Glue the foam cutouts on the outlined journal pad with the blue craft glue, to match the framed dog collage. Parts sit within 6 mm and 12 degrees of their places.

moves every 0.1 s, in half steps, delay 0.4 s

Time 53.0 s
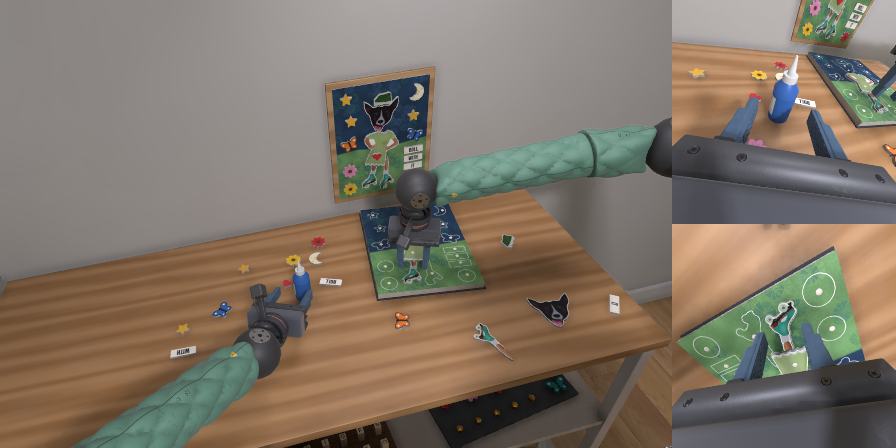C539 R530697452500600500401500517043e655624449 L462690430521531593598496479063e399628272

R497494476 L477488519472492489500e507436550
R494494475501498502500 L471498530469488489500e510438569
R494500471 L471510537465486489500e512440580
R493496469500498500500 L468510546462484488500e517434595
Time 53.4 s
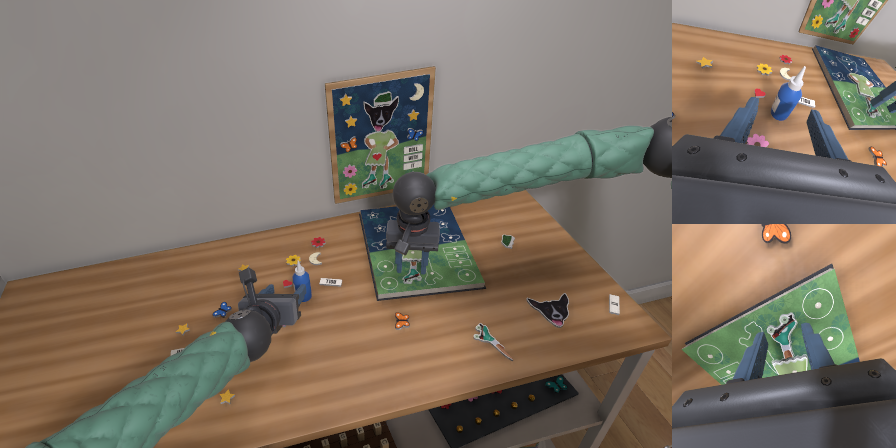C539 R528697448500600500401500516043e654623449 L459686430520543588598487484063e400619272

R491496463500496500500 L462514552458480489500e521444605
R491496459 L456516558452476487500e519468610
R491498456500498500500 L454520562448472488500e519502620
R489498453500498500500 L453518565447468491500e518524623
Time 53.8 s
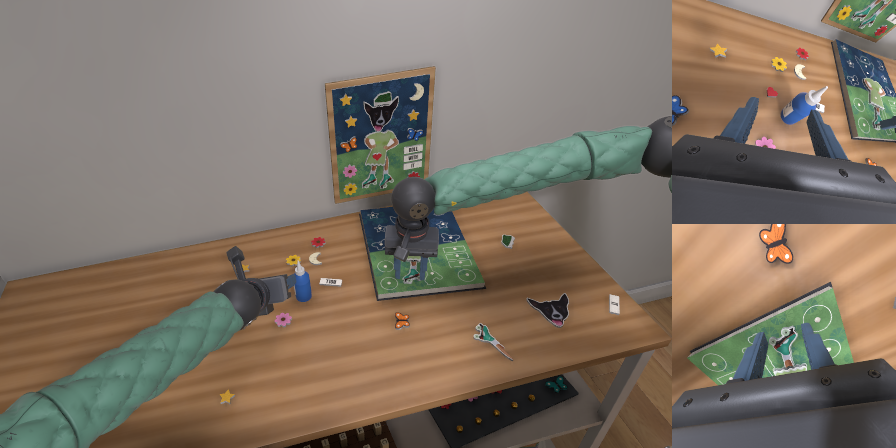C539 R527696443500600500401500514043e652623449 L453686435518559578597477495063e401607282

R488500454500496500500 L452518563447466495500e523536627
R488502454 L449516562448466497500e529540630
R490506454498496501500 L449518562450464498500e543530645
R491510459 L454520559452462502500
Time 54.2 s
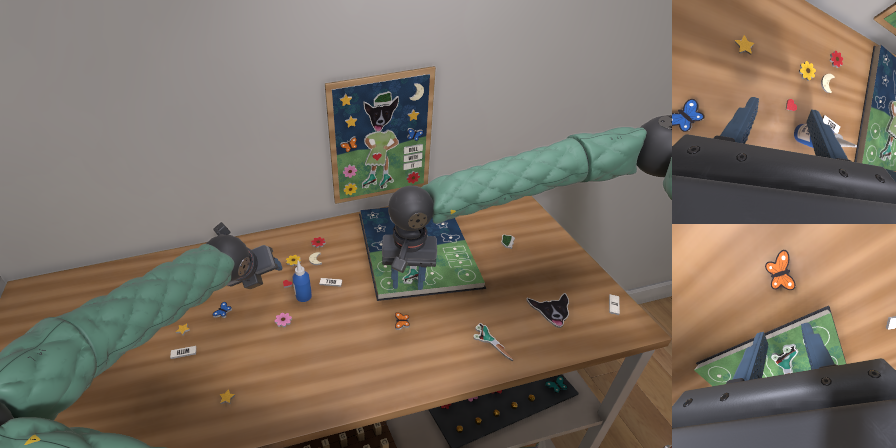C539 R525696435500600500401500512043e649623449 L443690448513581558594471519063e405601301

R494516468500498500500 L464526548457468506500
R497518476500498500500 L472526534466474507500
R498514485 L482524516478482507500
R500508493 L490516504487488506500e525528551
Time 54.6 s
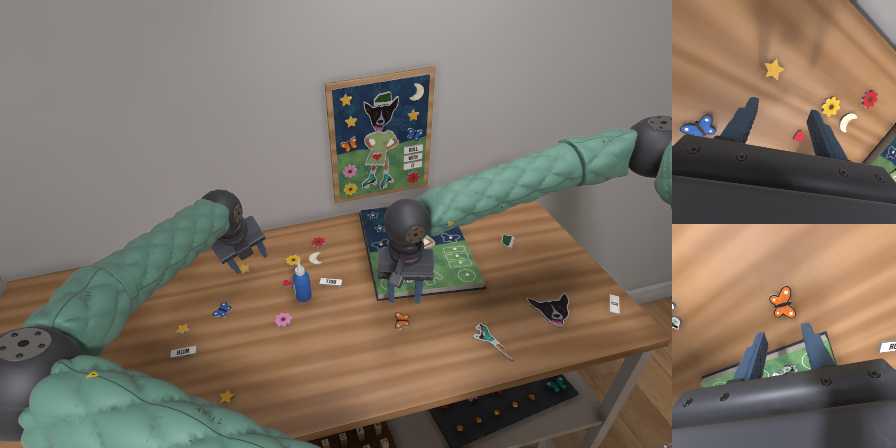C539 R522698426500600500401500510043e645623448 L432695461507596527584480550063e410607325

hold
R503500498
hold
hold
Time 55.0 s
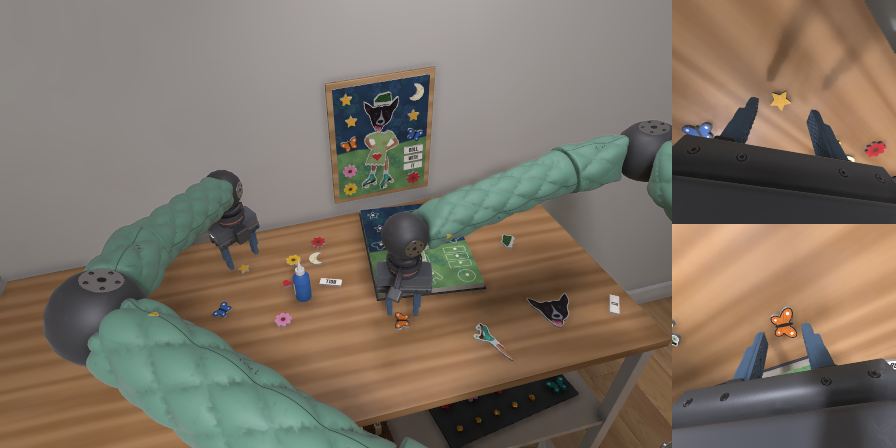C539 R520701421500600500400500509043e642625448 L426701469502600502573497568063e419607345

L502498499
hold
L501498497
L501498497
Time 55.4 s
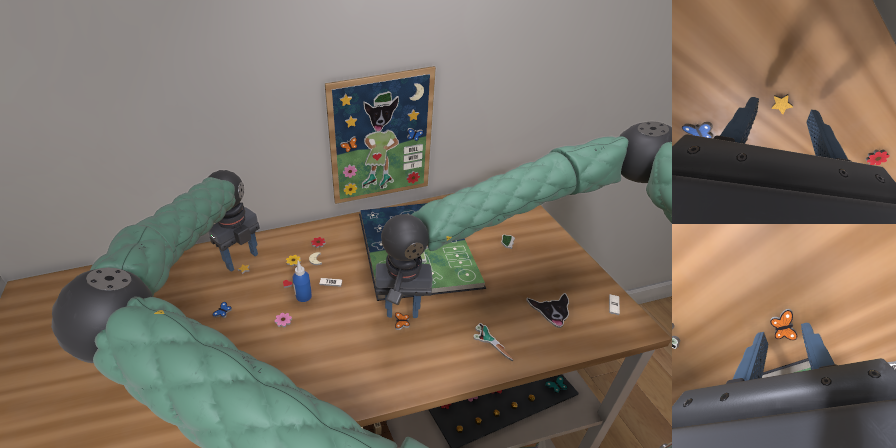C539 R521702421500600500400500509043e642625448 L426702469500600500572500570063e420609346

hold
hold
hold
R503508498 L503506498500500500481
